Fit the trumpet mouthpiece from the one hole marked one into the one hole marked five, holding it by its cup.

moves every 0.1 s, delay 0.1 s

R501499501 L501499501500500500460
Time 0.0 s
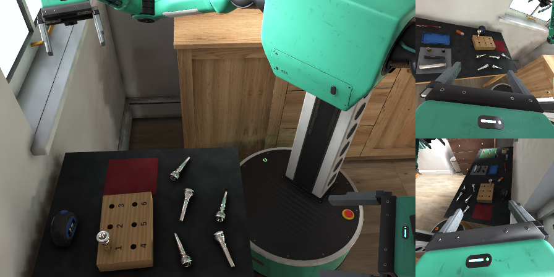C548 R423631437528550418406498466110e451660542 L547637319422553533527481594110e658664328

L495502503500499500460
L485505506499497499466
L473509511498495498500
L463513515498493498500
L457516517498492498500
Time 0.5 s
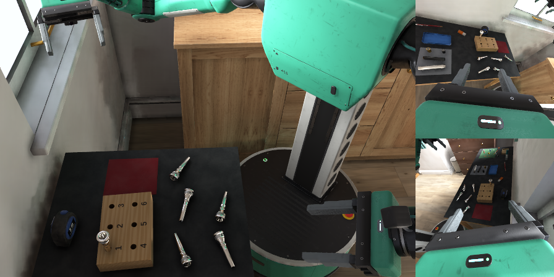C548 R424631438528551418406498466110e451660542 L538640322422556528522482596068e654665327

L456517516497492498500
L456516516497492497500
L456516517497491497500e456511499
L455517517497491498500
L456517516498491498500
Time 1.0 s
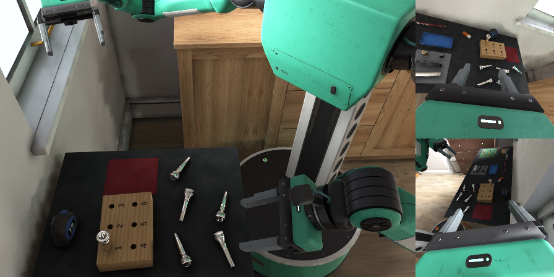C548 R423631438528551418406498466110e451660542 L513650332422561513506486599068e634669324

L456517515498492498500
R502499500 L456518515497492497500
L456518515497491497500
L457518514497491498500
L457518514498491498500
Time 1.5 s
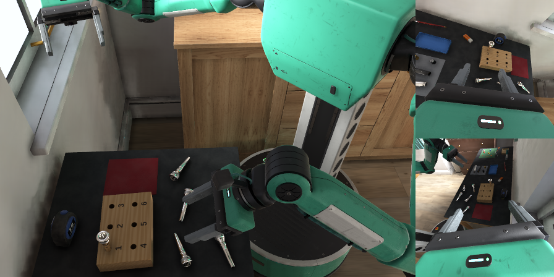C548 R423631438528551418406498466110e451660542 L488660340425566498490491599068e610673327

L457519513498491497500
L456519512497492497500
L456521512497492497500
L461520509498492498500
L467519506498493498500
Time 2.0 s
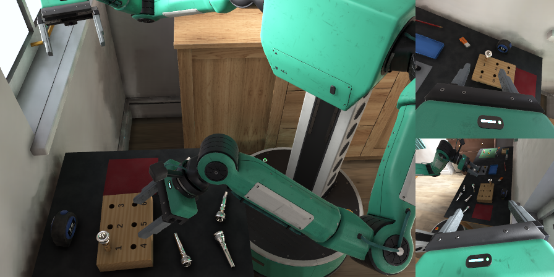C548 R423631438528551418406498466110e451660542 L463671347430569484475497597068e586674336

L475516503498495498500
L484511501499496499500
L492507499
L497503499500499500500
hold
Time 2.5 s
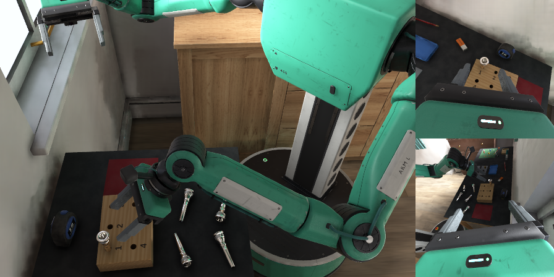C548 R423631438528550418406498466110e451659542 L453678348433571477468500595068e575674342

hold
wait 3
L502499499
L503498499
hold
hold
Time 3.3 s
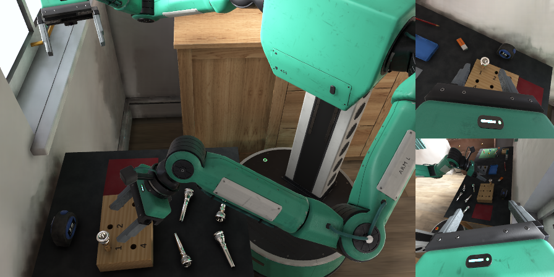C548 R423631438528550418406498466110e451660542 L453678348433571477468500595068e575674342

L500501500
L493509498
L486517495
L482521493
L482520493
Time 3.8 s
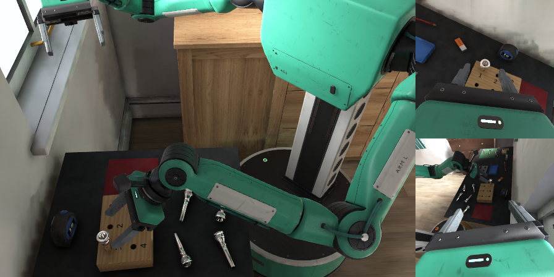C548 R423631438528550418406498466110e451660542 L449683346433571477468500595068e573675344

L487514496
L494507498
L498502499
hold
L501499500
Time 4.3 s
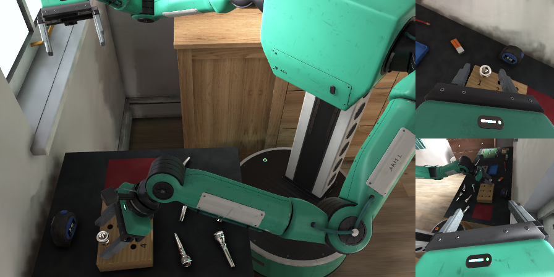C548 R423631438528550418406498466110e451660542 L443689344433571477468500595068e570675347

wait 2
L501499500500500500460
L501499500500500500460
L501499500500500500460
L502499500500500500462
hold
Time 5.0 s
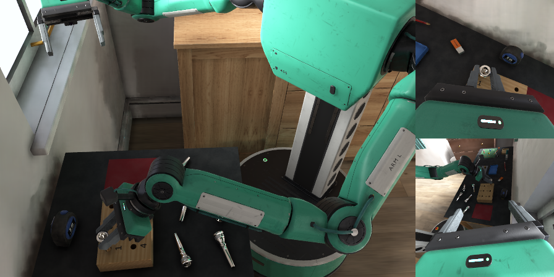C548 R423631438528550418406498466110e451660542 L443689344433571477468500595026e569675347

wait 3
L501495500
L501490500
L501485500
L502484500
L502483501
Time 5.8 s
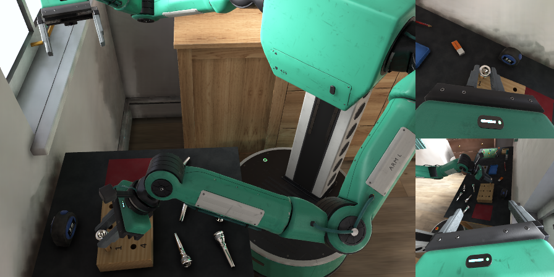C548 R423631438528550418406498466110e451660542 L443686344433571477468500595026e569673346

L502483501
L505484505
L510487510
L516492517e505509502
L520497522e507513503
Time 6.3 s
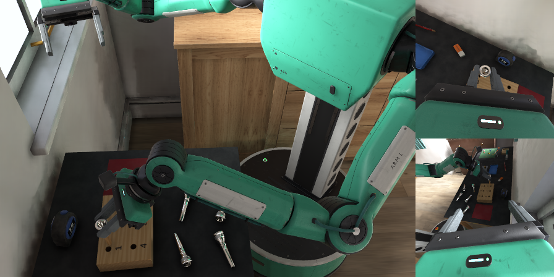C548 R423631438528550418406498466110e451660542 L445679347433571477468500595026e569671345

L521501524e509512502
L519503523
L515505517
L511506511
L506504506
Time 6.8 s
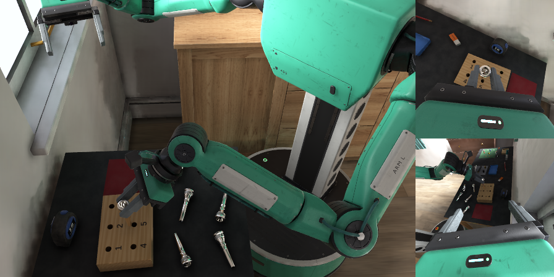C548 R423631438528550418406498466110e451660542 L454680358433571477468500595026e573677346

L503502503
L502501501
hold
hold
hold
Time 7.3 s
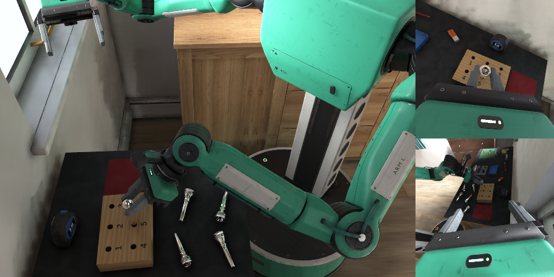C548 R423631438528550418406498466110e451660542 L456681360433571477468500595026e574679346

L501501501
L501502501
L501504500
L501505500
L501507500
L501509500
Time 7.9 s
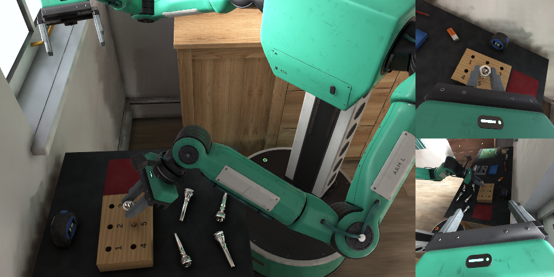C548 R423631438528550418406498466110e451660542 L456684360433571477468500595026e575680346

L502510500
L502510500
L501508500
L501505500
L502502500
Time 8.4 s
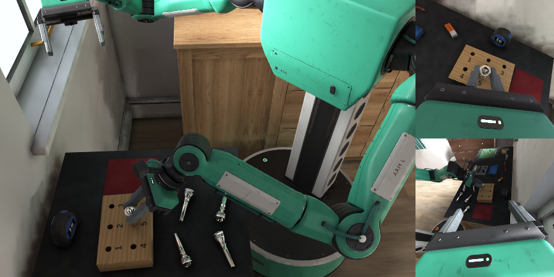C548 R423631438528550418406498466110e451660542 L456689360433571477468500595026e576682347

hold
hold
L501501500
L501501500500499500534
hold
hold
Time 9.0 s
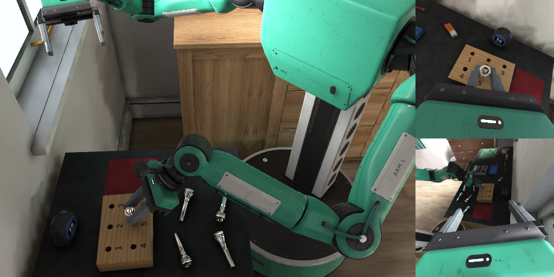C548 R423631438528550418406498466110e451660542 L456690360433570477467500595027e577682347

hold
hold
hold
hold
L507493502
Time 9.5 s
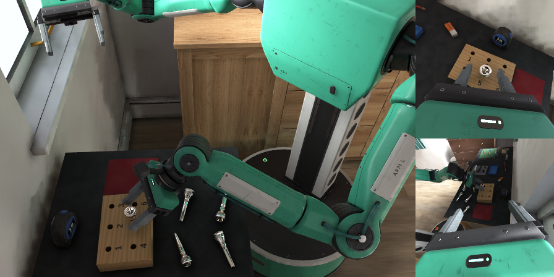C548 R423631438528550418406498466110e451660542 L456690360433570477467500594060e577682347

L514486504
L521477506
L525471508
L526468509
L525468508
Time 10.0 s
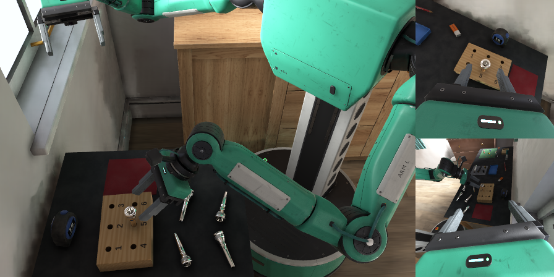C548 R423631438528550418406498466110e451660542 L463681362433570476467500594060e579681345

L521471507
L517476506
L513482504
L509488502
L505493501
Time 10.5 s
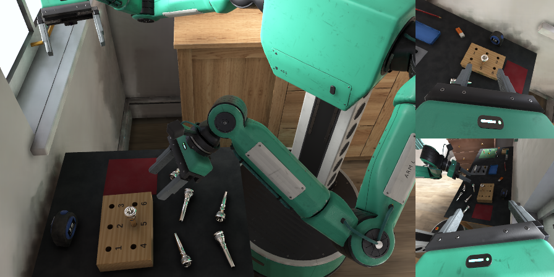C548 R423631438528550418406498466110e451660542 L473667366433570476467500594060e580677341

hold
hold
hold
hold
hold
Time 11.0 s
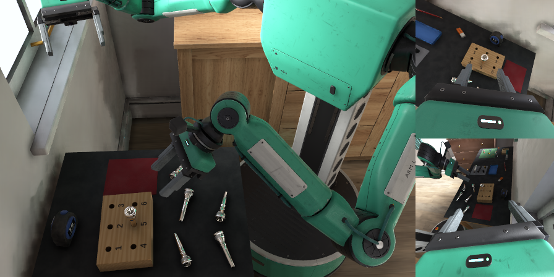C548 R423631438528550418406498466110e451660542 L474666366433570477467500594060e580677341

hold
hold
hold
hold
hold
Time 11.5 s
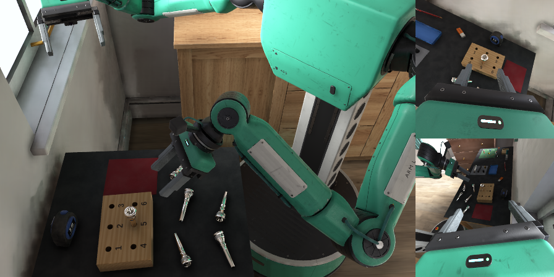C548 R423631438528550418406498466110e451660542 L474666366433570477467500594060e580677341

done
